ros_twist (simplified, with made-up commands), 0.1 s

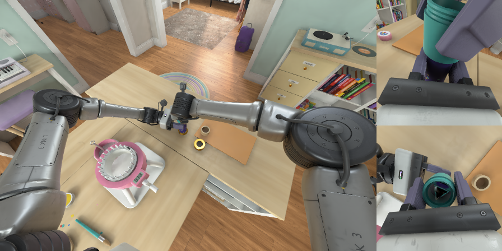R 536 182 147, 40 25 -88, 54 -84 0, 52. L 532 178 87, 14 -99 -5, -99 -14 0, 39. Camera 224 26 620, 48 19 -85, 37 -93 0

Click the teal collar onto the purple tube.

right_twist: {linear: {x: -0.001, y: -0.001, z: 0.010}, angular: {x: 0.00, y: 0.00, z: 0.00}}
right_gripper: {position: 0.042}
left_twist: {linear: {x: -0.001, y: 0.000, z: 0.000}, angular: {x: 0.00, y: 0.00, z: 0.00}}
left_gripper: {position: 0.034}
